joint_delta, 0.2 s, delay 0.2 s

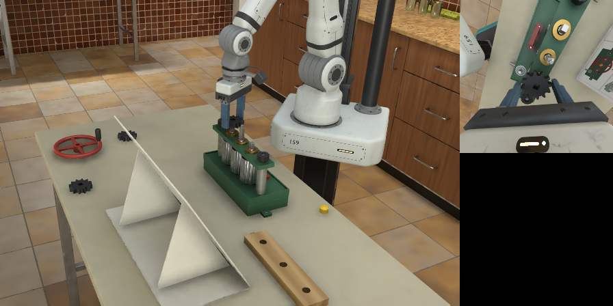R joints 36 5 136 0 40 70, 330 -194 190, -1 0 -100, 97 -26 -1, 63. Torso joints 510. Base. Camera 1589 195 776, -84 -26 -47, -32 95 4

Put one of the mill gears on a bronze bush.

R500509505500486500490 B500500500
